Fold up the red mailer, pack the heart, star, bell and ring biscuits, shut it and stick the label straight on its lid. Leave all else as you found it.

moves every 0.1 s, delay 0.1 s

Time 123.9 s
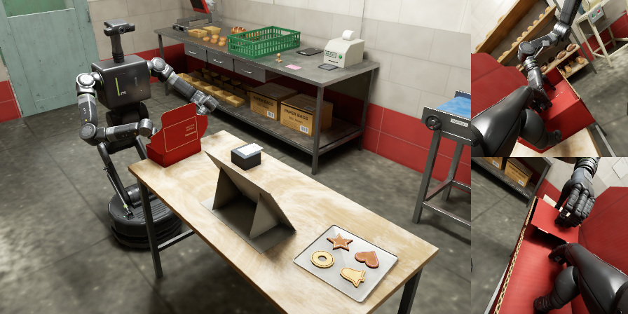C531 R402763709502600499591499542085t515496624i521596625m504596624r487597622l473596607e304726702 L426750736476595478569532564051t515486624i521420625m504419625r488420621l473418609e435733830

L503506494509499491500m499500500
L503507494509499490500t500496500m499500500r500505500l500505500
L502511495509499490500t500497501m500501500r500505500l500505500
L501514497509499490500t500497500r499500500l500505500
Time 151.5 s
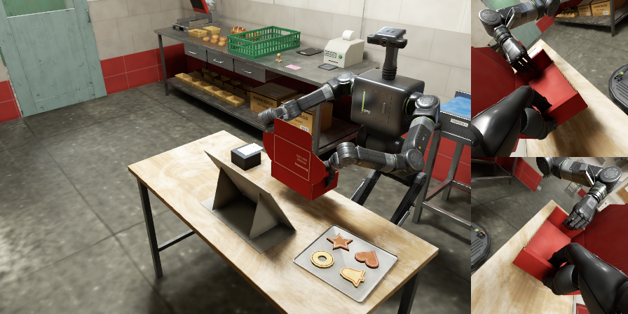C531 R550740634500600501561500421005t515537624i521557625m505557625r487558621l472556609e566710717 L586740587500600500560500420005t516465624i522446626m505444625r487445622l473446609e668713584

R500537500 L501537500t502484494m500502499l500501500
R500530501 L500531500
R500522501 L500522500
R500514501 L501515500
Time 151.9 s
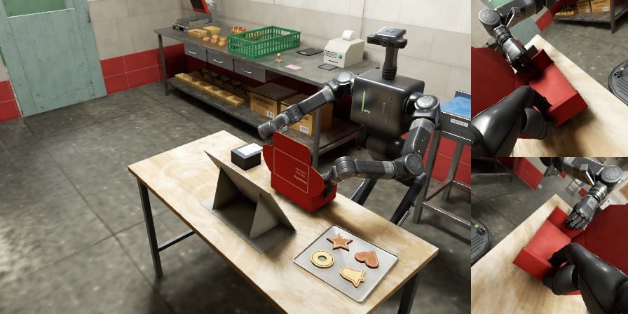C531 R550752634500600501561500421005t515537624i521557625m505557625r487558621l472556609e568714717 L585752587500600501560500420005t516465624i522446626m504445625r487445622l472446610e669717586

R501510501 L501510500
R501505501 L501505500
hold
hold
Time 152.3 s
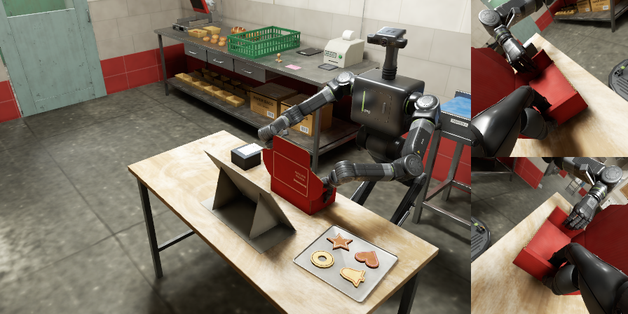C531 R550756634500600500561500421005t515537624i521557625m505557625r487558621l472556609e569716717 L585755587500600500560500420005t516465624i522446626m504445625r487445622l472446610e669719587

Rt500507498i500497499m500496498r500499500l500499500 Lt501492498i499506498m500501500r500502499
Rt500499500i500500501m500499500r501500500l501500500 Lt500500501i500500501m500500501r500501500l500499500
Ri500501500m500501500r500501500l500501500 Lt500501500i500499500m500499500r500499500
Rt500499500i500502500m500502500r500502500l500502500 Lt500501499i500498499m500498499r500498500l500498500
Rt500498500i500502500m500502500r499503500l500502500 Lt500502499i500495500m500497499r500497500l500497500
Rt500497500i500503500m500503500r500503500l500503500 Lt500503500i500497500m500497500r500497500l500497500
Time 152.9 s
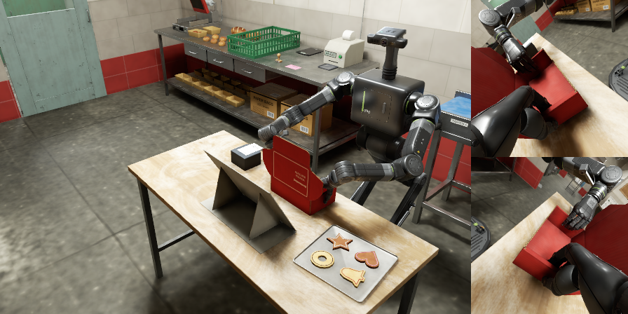C531 R550756634500600500561500421008t515535625i521559625m505559625r487559621l472558609e569716718 L585756587500600500560500420008t516467624i521444626m504443625r487444622l472444610e669719587

R501498500t500491500i500508500m500509500r500508500l499512500 Lt500508500i500490499m500492500r500490500l500493500
Rt500487500i500513500m500514500r501510500l500512500 Lt500512500i500487499m500487500r500486500l500485500
Rt500488500i500512500m499511500r500511500l500510500 Lt500511500i500486499m500486500r501489500l500485500
Rt500492500m499506500r500508500l501509500 Lr501491500l500488499
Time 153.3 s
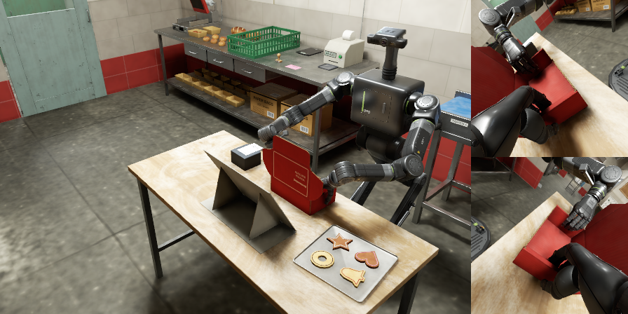C531 R550756634500600500561500421025t515527625i522567626m505568625r487567621l472568610e569716718 L585756586500600500560500420025t516474624i521434625m504435625r487434622l473435610e670719587

hold
hold
Ll500499500
hold
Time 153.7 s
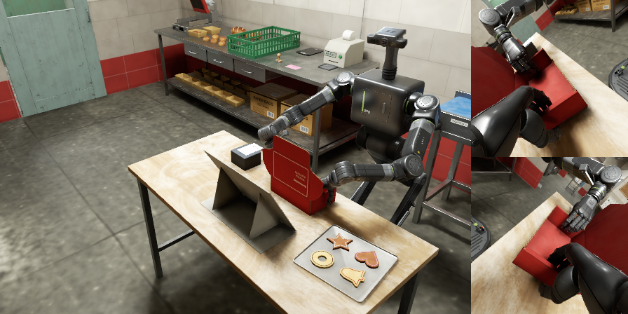C531 R550756634500600500561500421040t515519625i522574626m504574625r487575621l473577610e569716718 L585756586500600500560500420041t515481624i521425625m504425625r488425622l473423609e670719587

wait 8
R501489501 L501489501
R502470502 L501471501
R504458501500502500500 L505458497
R506460499500506500500e493486504 L512458492
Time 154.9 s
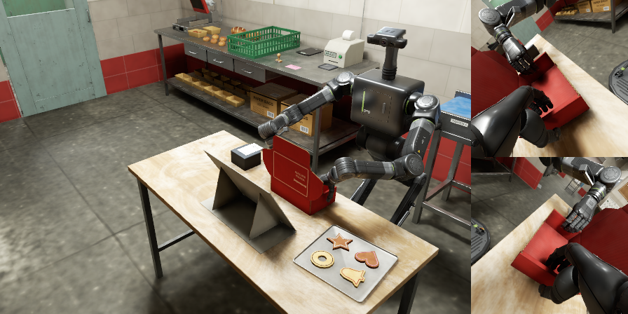C531 R550749634500600500561500421040t515519625i522574626m504574625r487575621l473577610e568715718 L585749586500600500560500420041t516481624i521425625m504425625r488425622l473423609e669718586

R509473496500511500500e495492506 L523468483500499500500
R511485493500516500500 L533478472501497500500
R512494491500520500500 L533488471503494499500
R512497490500521500500 L522493478507489498500
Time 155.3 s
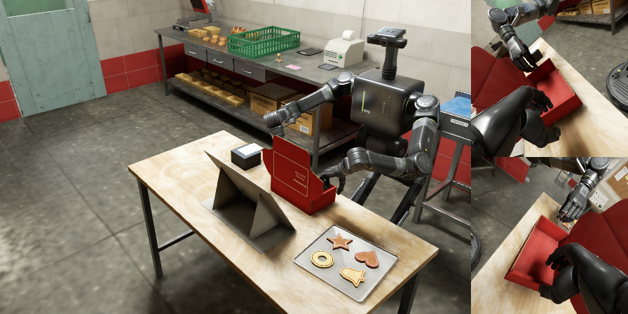C531 R554739631500600500542500409040t515519625i522574626m504574625r487575621l473577610e566712721 L597737577500600502563501423041t516481624i521425625m504425625r488425622l473423609e678714579

R512497490500520500500 L509495488510485498500
R511497491499520500500 L503496492510483497500
R511497491499521500500 L502497493510483497500
R512497491500520500500 L502497493510483498500e509501497
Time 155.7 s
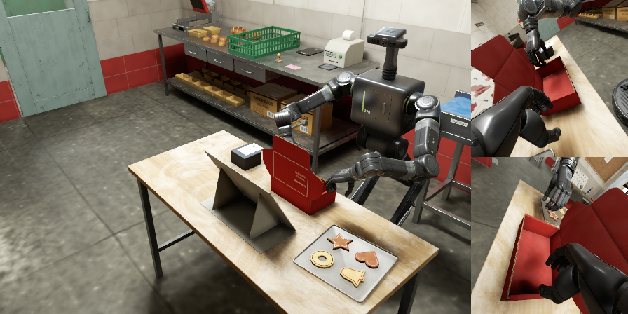C531 R558738628500600500518500402040t515519625i522574626m504574625r487575621l473577610e567714722 L599736573502599514577508437041t516481624i521425625m504425625r488425622l473423609e681714578

R512496490500520500500 L503497492511483498500
R512496490500520500500 L503497492511483498500
R512497490499521500500 L503498493511483498500
R512497490499521500500 L502497493510483498500
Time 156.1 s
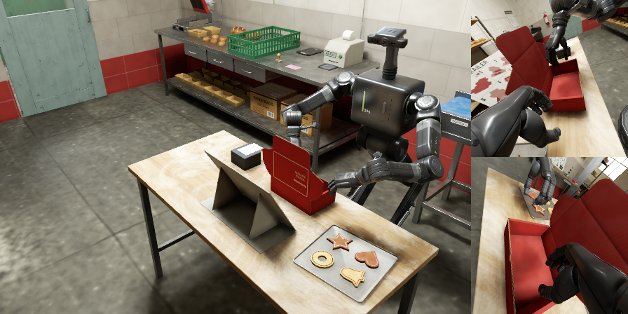C531 R562737623500600500490500401040t515519625i522574626m504574625r487575621l473577610e568715721 L600735570499596529590513459041t516481624i521425625m504425625r488425622l473423609e685716577

R512497491500520500500 L503497493510484497500
R512498490500520500500 L503496493510484498500
R508511490500517500500 L503497493510483498500
R503533488500510500500 L503497494510483498500
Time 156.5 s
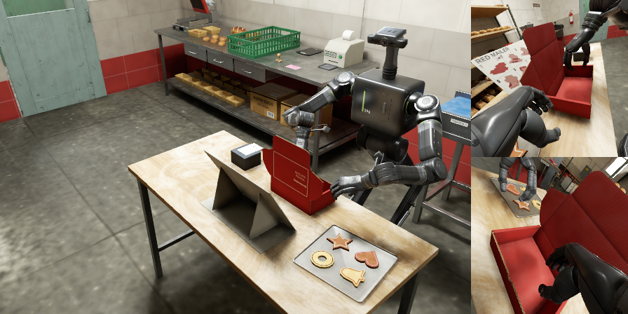C531 R567737619500600500462500408040t515519625i522574626m504574625r487575621l473577610e570717716 L601734567494590542597514483041t516481624i521425625m504425625r488425622l473423609e689718577

R498548489500505500500 L502497494510483498500
R496550492 L502497494510484498500
R496544495 L503498494510484497500
R496540497 L503497494511483498500
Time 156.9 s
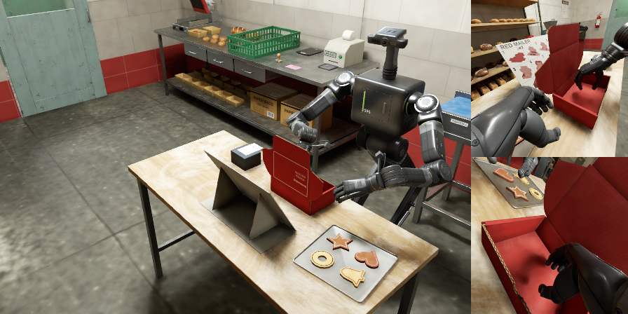C531 R566756614500600500455500410040t515519625i522574626m504574625r487575621l473577610e575724714 L602733565486584553599512508041t516481624i521425625m504425625r488425622l473423609e694721578

R497528499 L503497495511483498500
R499513500 L504497494510484498500
L500498493510484498500
Ri499500500 L491498490510484498500
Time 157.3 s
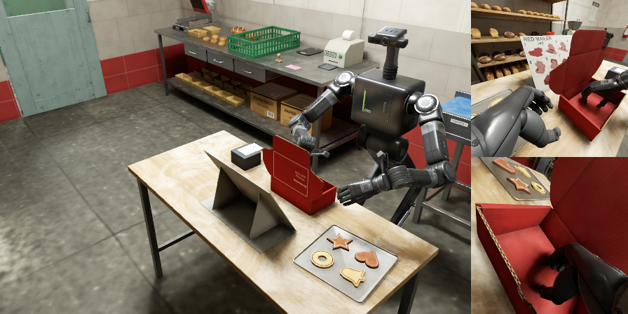C531 R565763613500600500456500410041t515518624i521574625m504574625r487575621l473577610e577727713 L603732562474576560594506533041t516481624i521425625m504425625r488425622l473423609e700723578

Rt501502500 L477498486508487498500
L461498482504493499500
L461499485
Rt502503500 L477499493
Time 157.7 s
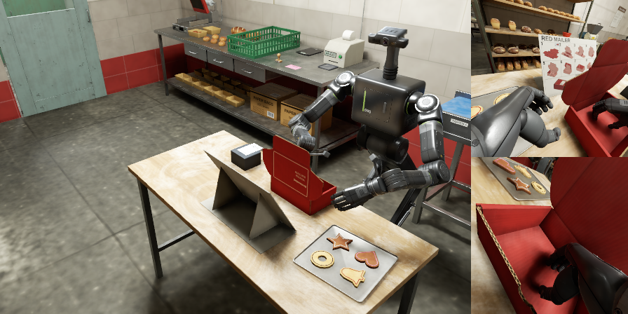C531 R566763613500600500456500410041t514518624i521574625m504574625r487575621l473577610e577727713 L592731556467570563589500547041t516481624i521425625m504425625r488425622l473423609e693722579

hold
Rt502504500i500501500
Rt502505500
L498499503
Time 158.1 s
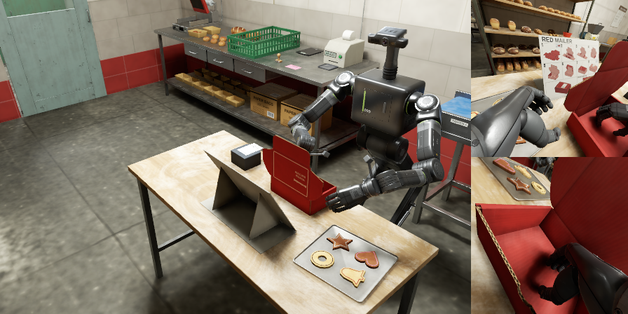C531 R565763613500600500456500410041t514517624i521574625m504574625r487575621l473577610e577727713 L589731555467571563588500547041t516481624i521425625m504425625r488425622l473423609e687719579

R500508503t502505500 L485499514
Rt502505500 L476499526
Rt502506500 L492499532500496500500
L517500530500492499500
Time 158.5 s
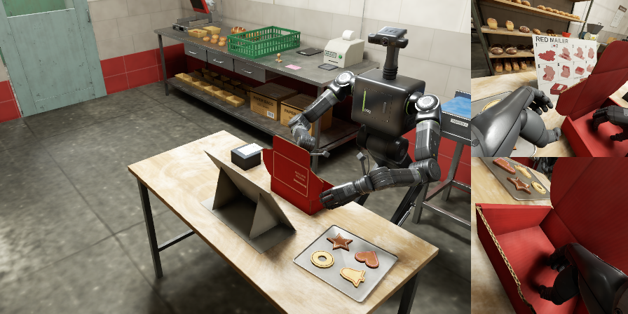C531 R565763613500600500456500410041t515518624i521574625m504574625r487575621l473577610e577727713 L583731563466571562588500548041t516481624i521425625m504425625r488425622l473423609e686722581

Rt502506500m500501500 L527501533500487500500t499499500e547522502
L520500538500485500500i499502500
Rt502506500 L507499541501483500500
Rt502507500 L496497541501482500500i500504500
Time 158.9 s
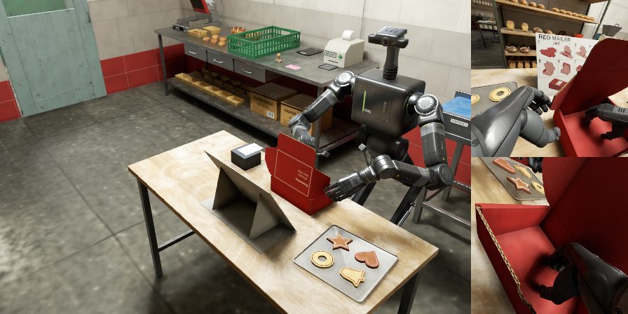C531 R565763613500600500456500410041t515518624i521575625m504575625r487575621l473577610e577727713 L591732576454571553575500566041t515481624i520424625m504425625r488425622l473423609e702730583

Ri501500501 L486496537501482501500i501504500
L480496532500482501500
L474496526500482500500
L470496521500481500500
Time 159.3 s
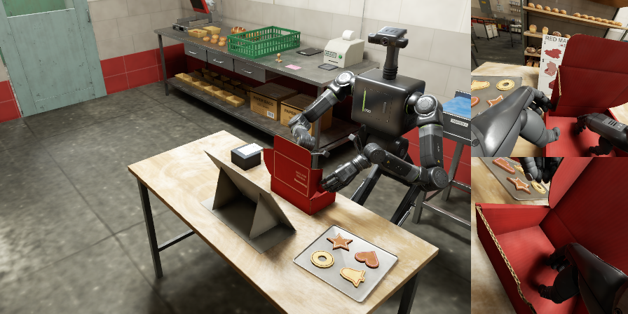C531 R565763613500600500456500410041t515519625i521575626m504575625r487575621l473577610e577727713 L585731587442571541558500581039t515480624i521427625m504425625r488425622l473423609e698735588

Rt502507499 L466497516500481500500
L464498511500481500500
Ri500499499 L462500505500481500500
L463502500500483500500i501499500e460492516
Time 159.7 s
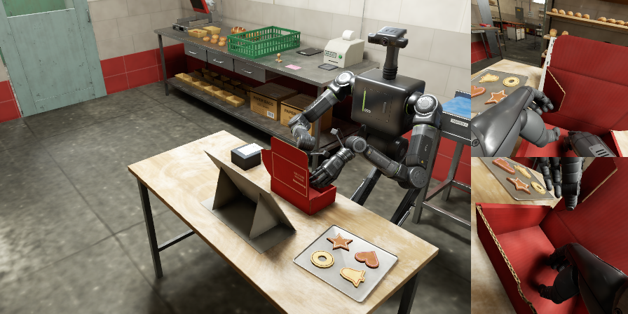C531 R565763614500600499456499410041t515519625i521575626m504575625r487575621l473577610e577727713 L570730592433570523532500595039t515480624i521428625m504425625r488425622l473423609e678739599

L475502498500489499500i501498500e474491506
Rt501506499e499501502 L489501498500495499500i501497501e489494501
Rm500499500 Li500497501
Rt500502500 L500500499i500497501
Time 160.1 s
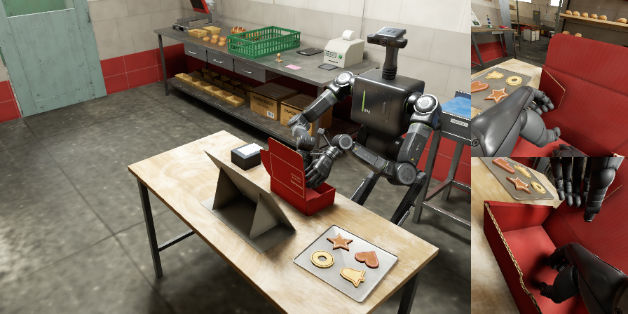C531 R565763613500600499456500410037t516523624i521575625m504575625r487575621l473577610e577727713 L564731591431571516522500598039t515480624i522427625m504425625r488425622l473423609e671736601

Rt500501500
Rt500500501 Li500497500
Rt500499501i500500501 Li500497500
Rt500498501m500500501
Rt499497501 Li499496500
hold
Rt499496501
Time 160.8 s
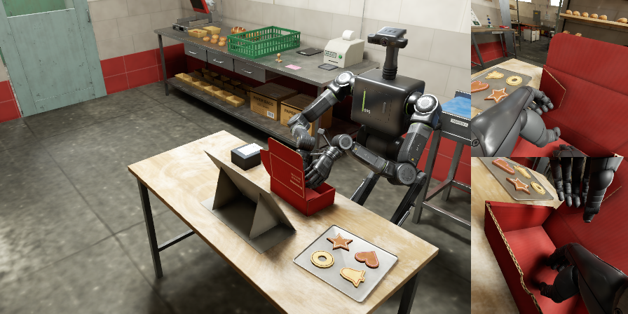C531 R565763613500600499456499410036t516523624i521574626m504574626r487575621l473577610e577727714 L564731591431571516522500598040t515480624i521426625m504425625r488425622l473423609e671736601

Rm500501500 L502499500500501500500
Rt499495501 L514498500500507500500
Rt499494501 L526497500500514500500
Ri500501500 L533498498500517500500i501499500
